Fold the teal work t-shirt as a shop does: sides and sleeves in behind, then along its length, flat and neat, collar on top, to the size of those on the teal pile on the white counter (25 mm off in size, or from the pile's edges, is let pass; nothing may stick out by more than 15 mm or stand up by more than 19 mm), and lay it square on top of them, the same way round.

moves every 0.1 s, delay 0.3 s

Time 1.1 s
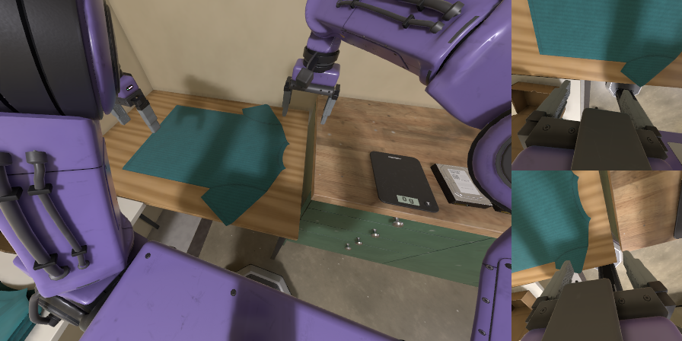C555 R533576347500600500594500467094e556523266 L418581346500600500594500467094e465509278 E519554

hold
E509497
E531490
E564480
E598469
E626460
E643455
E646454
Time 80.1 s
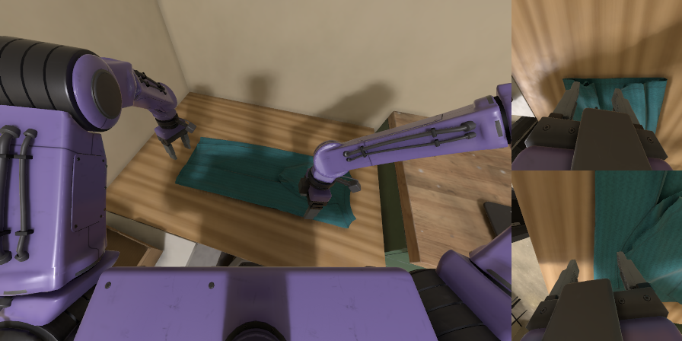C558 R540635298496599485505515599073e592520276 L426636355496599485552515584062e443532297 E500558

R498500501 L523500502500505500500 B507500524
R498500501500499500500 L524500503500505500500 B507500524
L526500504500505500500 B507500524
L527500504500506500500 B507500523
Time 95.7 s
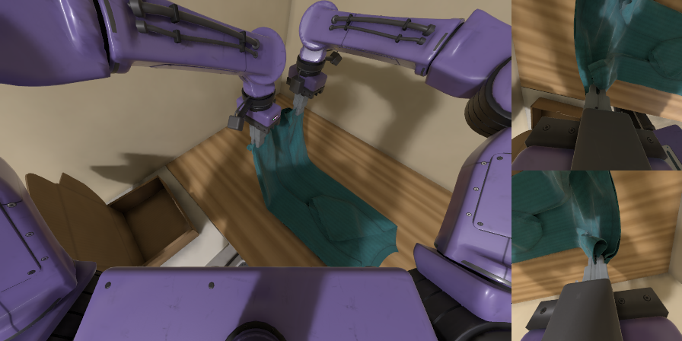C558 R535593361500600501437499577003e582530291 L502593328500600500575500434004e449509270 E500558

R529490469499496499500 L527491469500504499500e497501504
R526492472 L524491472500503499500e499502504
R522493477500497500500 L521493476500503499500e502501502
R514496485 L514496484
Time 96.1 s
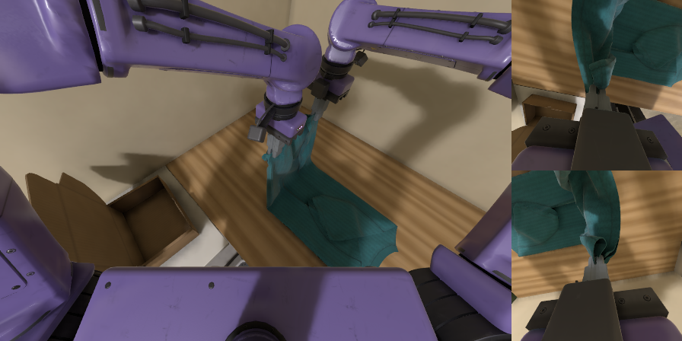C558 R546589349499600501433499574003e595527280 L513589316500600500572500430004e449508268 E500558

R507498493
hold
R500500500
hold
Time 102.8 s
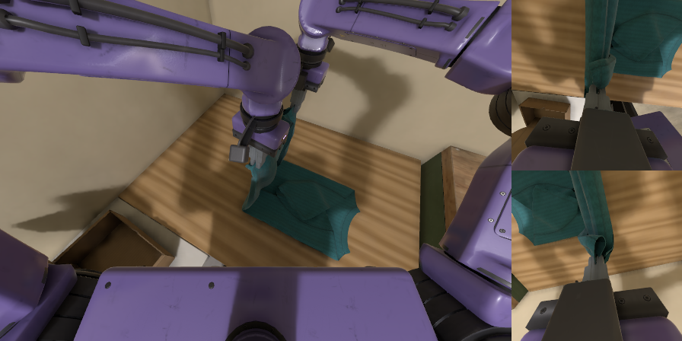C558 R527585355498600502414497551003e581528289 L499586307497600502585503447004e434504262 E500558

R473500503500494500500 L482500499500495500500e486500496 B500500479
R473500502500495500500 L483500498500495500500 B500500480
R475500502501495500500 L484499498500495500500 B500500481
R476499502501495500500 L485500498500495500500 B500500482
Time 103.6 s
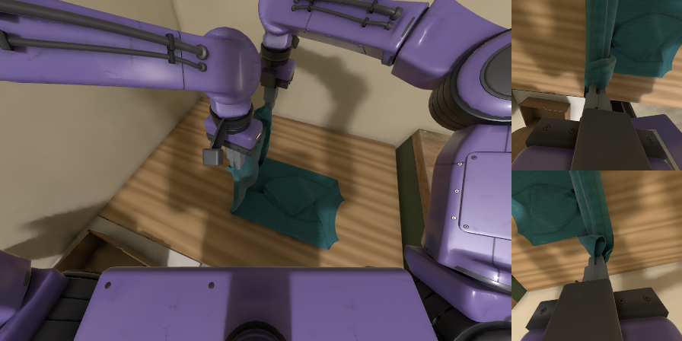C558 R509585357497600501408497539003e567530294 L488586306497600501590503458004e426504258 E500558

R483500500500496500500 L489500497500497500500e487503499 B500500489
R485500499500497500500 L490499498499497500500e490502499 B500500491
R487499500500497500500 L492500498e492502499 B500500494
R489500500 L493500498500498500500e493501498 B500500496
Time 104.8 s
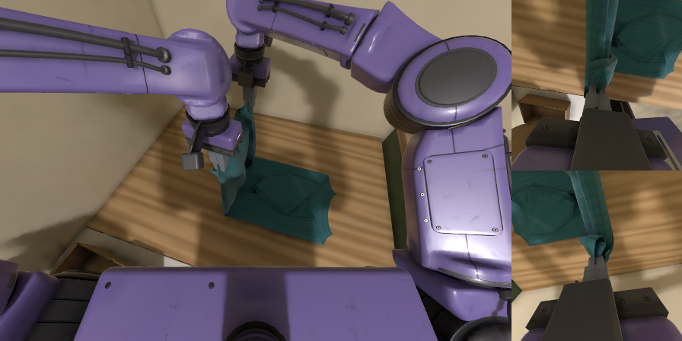C558 R495585358497600501405497530003e555533297 L479586305497600501594503467004e419505255 E500558

hold
hold
hold
hold
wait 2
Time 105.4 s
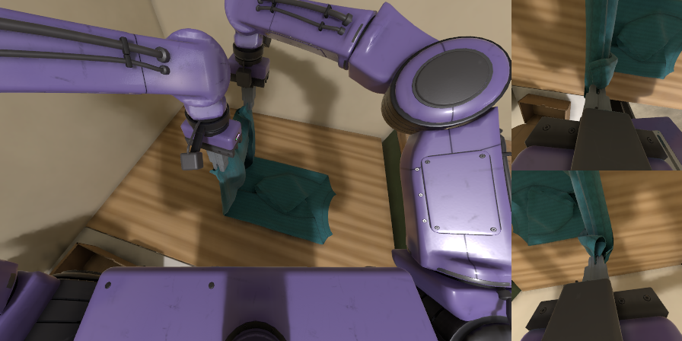C558 R495585358497600501405497530003e554533297 L479586305497600500594503467004e418505255 E500558

R505504498500500501500 L505504498500500501500e501502507
R510509497501500502500 L510509497500501502500e502503514
R516514495501500503500 L516514495501501503500e506505520
R520516495501500503500 L520516494501502503500e509505522
R523518494501499503500 L523518493501502503500e513505523
R524519493501499504500 L524520492501502503500e517506525
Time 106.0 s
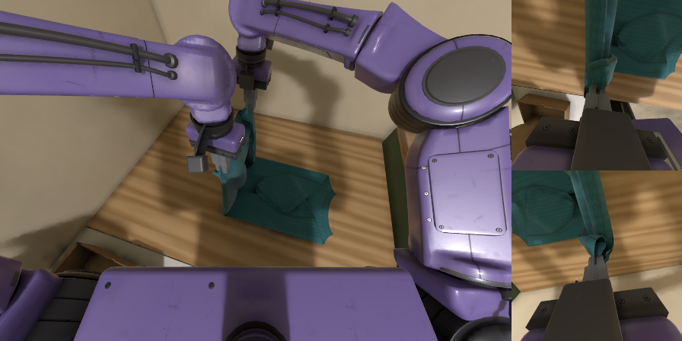C558 R497587357496600502405495530003e559533296 L482588304495600501594505466004e420506259 E500558

R525521492501500505500 L525521492501502504500e520508528
R526523491501500505500 L527522492501502504500e525508526
R527524491501500505500 L528523492501502504500e531506520
R528524491501500505500 L529524491501502504500e537504514
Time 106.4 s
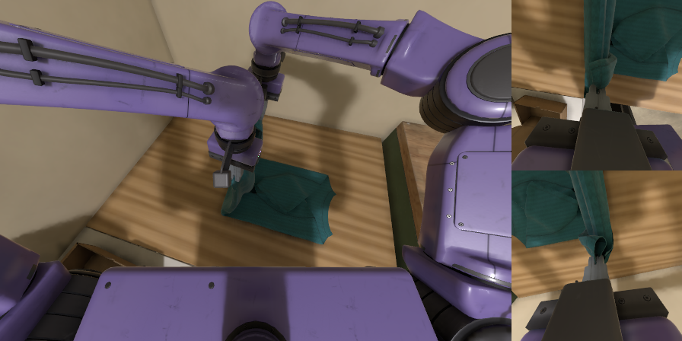C558 R504593355492600503405492529003e568532296 L488594302491600502593509465004e423507265 E500558

R528523491502500504500 L528524490502502504500e540504510
R528523491502500504500 L528523490502502505500
R526522492502499504500 L526523491501502504500
R525522492501499505500 L525522492501502504500
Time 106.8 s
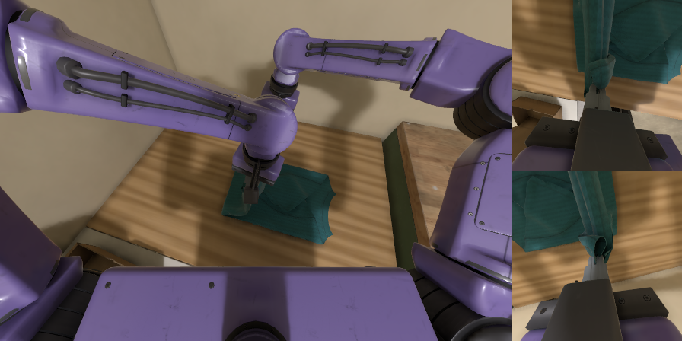C558 R513601352486599504406485530003e581534294 L498602299486599503592514463004e433509272 E500558

R523521493501500504500 L524520493501502503500
R522519493501500504500 L522518493501502503500
R519516494501500503500 L519516494501502503500
R516513495501500503500 L515513495501502503500
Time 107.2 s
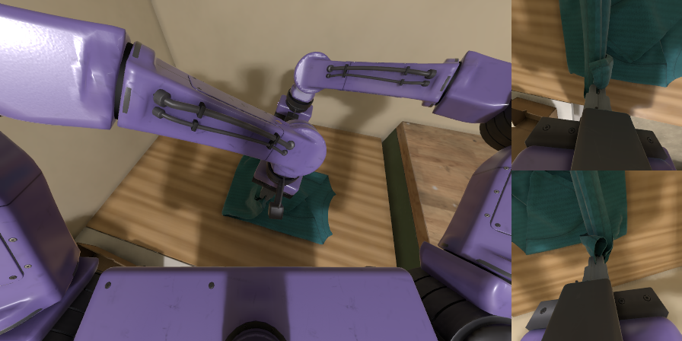C558 R523610349480598506406479529003e595538290 L508611296480598506590521461004e451512274 E500558

R510508497 L510509496
hold
hold
hold
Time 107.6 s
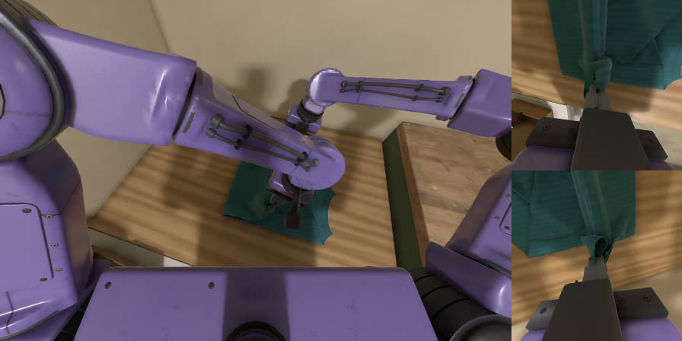C558 R529615347477597507407476528003e600540288 L513616294477597507588524460004e458514275 E500558

hold
R500500500
hold
hold
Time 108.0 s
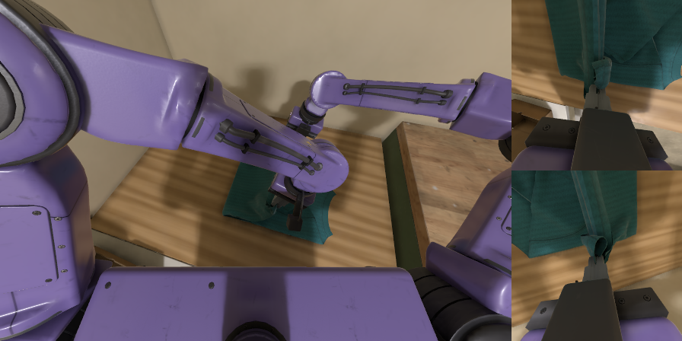C558 R529615347477597507407476528003e602541287 L514616294477597507588524460004e460515274 E500558

R499500500
L499500500 B500500498
R498500501 L499500501500499500500 B500500496
R497500501500499500500 L498500501 B499500493
R496500502 L498500501 B499500491
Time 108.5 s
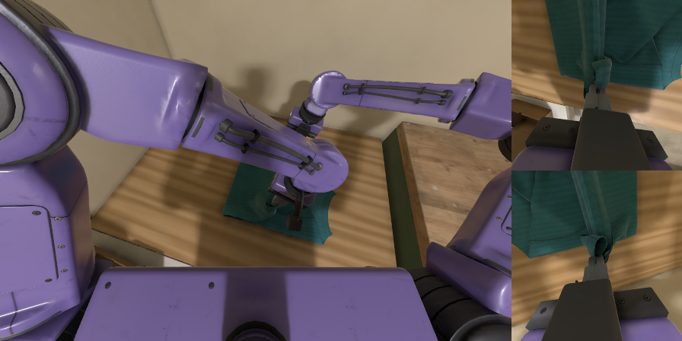C558 R529615347477597507407476528003e601541287 L514616294477597507588524460004e460515274 E500558

R494499502500498500500 L496499501500499500500 B499500489
R492499503 L495499502500498500500 B499500487
R489500504500498500500 L493500503500497500500 B499500485
R487500504500497500500 L492500503500497501500e494500503 B499500483
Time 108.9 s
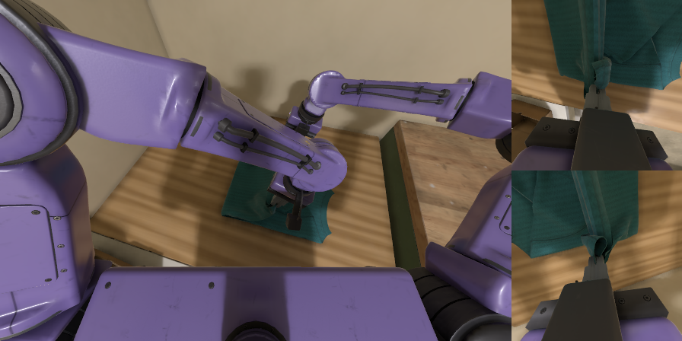C558 R528615347477597507407476528003e600541288 L513616294477597507589524461004e459514275 E500558

R484500505500496500500 L491500503500497501500 B498500482
R483500505500496501500 L490500503500497500500 B498500481
R480499505500496501500 L489500503500496500500 B498500479
R479499505501496501500 L488500503500495500500 B498500478
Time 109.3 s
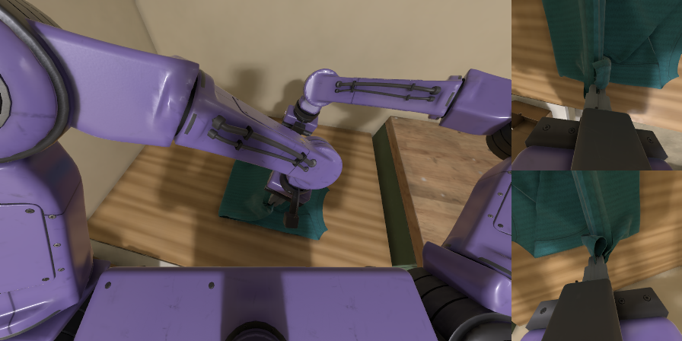C558 R525615348477597506406476526003e598541290 L512616295477597506590524463004e458514275 E500558

R477500505501495500500 L487500504500495500500 B498500477
R476500505501495500500e482505512 L485500504500495500500 B498500477
R474500506500495500500 L484499504500495500500 B498500476
R473500505500494501500 L484499503500495501500 B498500475
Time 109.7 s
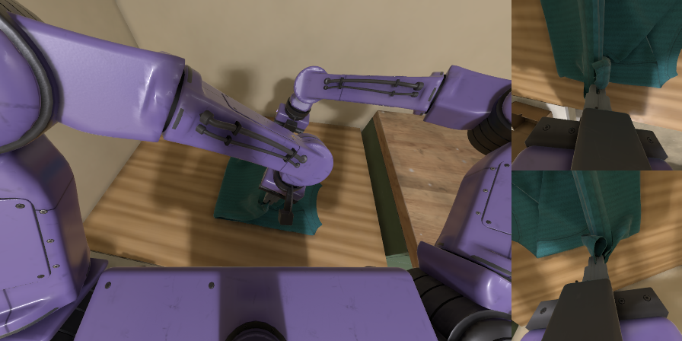C558 R519615350476597505405476521003e593542293 L508616296476597505591524467004e455514275 E500558

R473500505500494501500 L484500503500494501500 B498500475
R473499504500494500500 L484500503500494501500 B498500475
R472499504501494500500 L484500502500494500500 B498500475
R471500503501494500500 L483500502500494500500 B498500475
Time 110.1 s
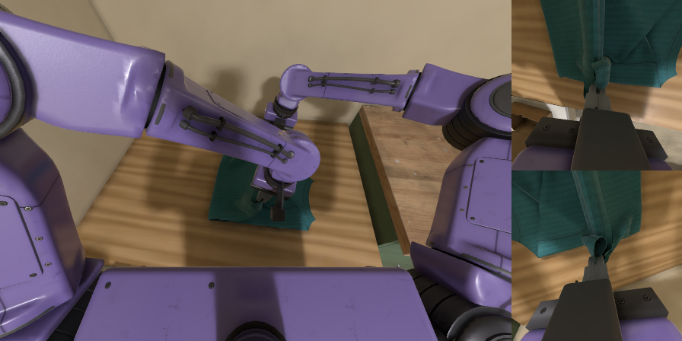C558 R510615352476597504404476515003e586543297 L503616297476597504593524473004e452512275 E500558

R471500502500494501500 L483500501500494500500 B498500476
R471500501500494500500 L483499501500494500500e487498499 B498500477
R472500501500494500500 L483499501500494500500 B498500478
R472500500500495500500 L484500501500494500500 B498500479
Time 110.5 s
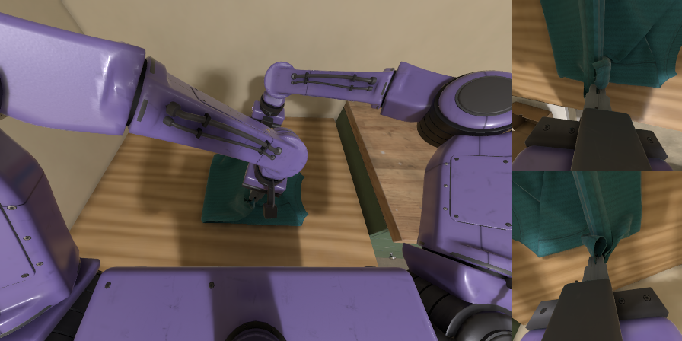C558 R501615354476597502403476507003e578544301 L497616298476597502595524480004e449511274 E500558

R473499500500495501500 L484500501500495501500 B498500481
R475499500501495501500 L485500500500495501500 B499500482
R477500499501495501500 L486500499500495500500 B499500484
R479500499500495500500 L488500499500496500500 B499500485
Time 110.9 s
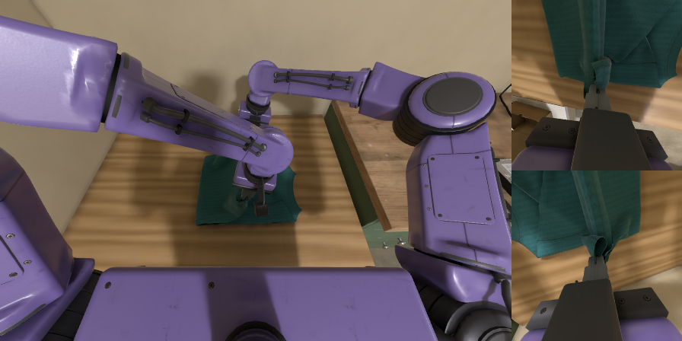C558 R490615354476597500403476500003e568547303 L491616299476597500596524488004e444510273 E500558

R480500499500496500500 L488500499499496500500 B498500487
R482499499500496500500 L489499499499497500500 B499500489
R484500498500497500500 L490500499500497500500 B499500492
R486500498500497500500 L492500499500497501500 B500500494
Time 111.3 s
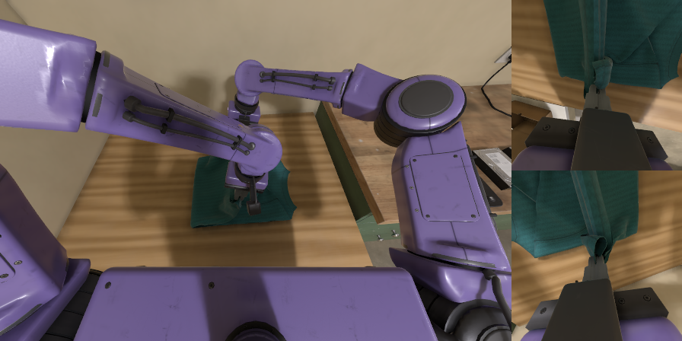C558 R483615354475597499403475495003e562548304 L487616299476597499597524493004e441509272 E500558

R489500499 L494500500 B500500496
R491500499500498500500 L495499499500498500500
R493500499 L496500499
R494500499 L497500499500499500500
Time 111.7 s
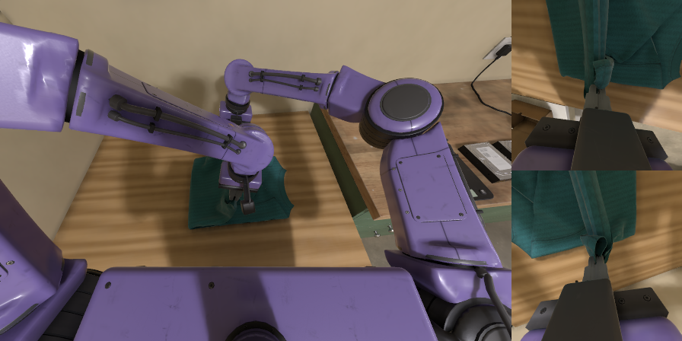C558 R477615354476597498403476491003e556549304 L483616299476597498597524497004e440508271 E500558

R496500499500499501500 L498500499
R498500500
hold
hold
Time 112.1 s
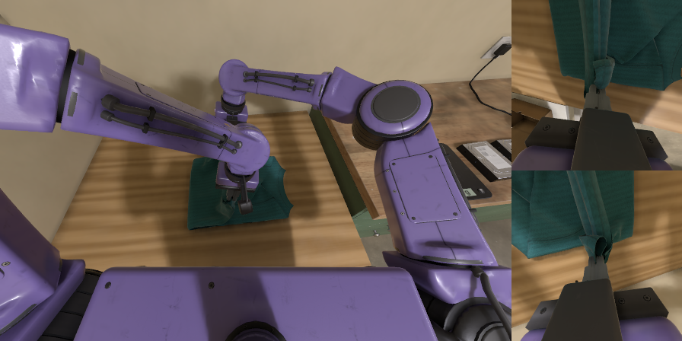C558 R474615353476597497404476489003e554550304 L482616298476597497597524499004e439508270 E500558

hold
Le496502504
Le484509516
Le471518529
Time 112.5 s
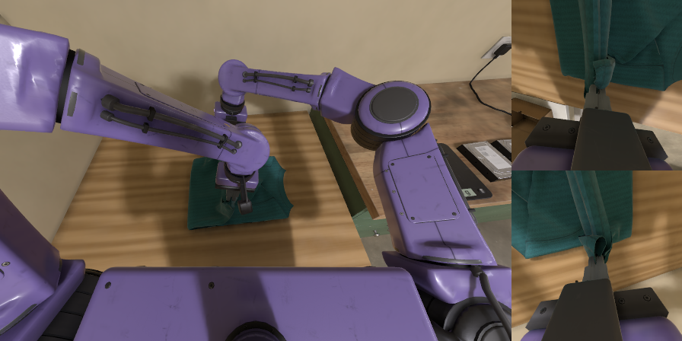C558 R474615353475597497404475489003e553550305 L481616298476597497597524499004e438508270 E500558

Le464527537
Le463533538
Le465538537
Le468542535
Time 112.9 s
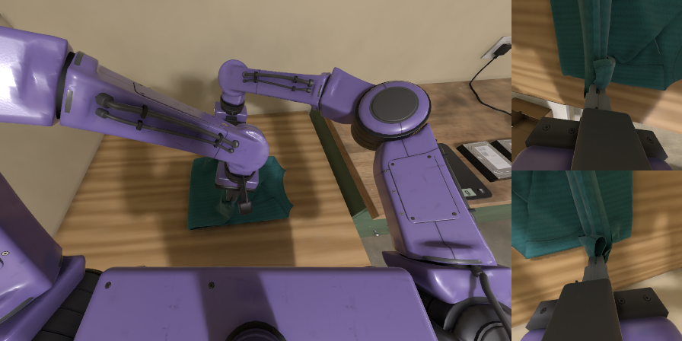C558 R474615353475597497404475489003e553550305 L481616298476597497597524499004e434511275 E500558

Le472545533
Le476547530
Le479549527
Le483551524
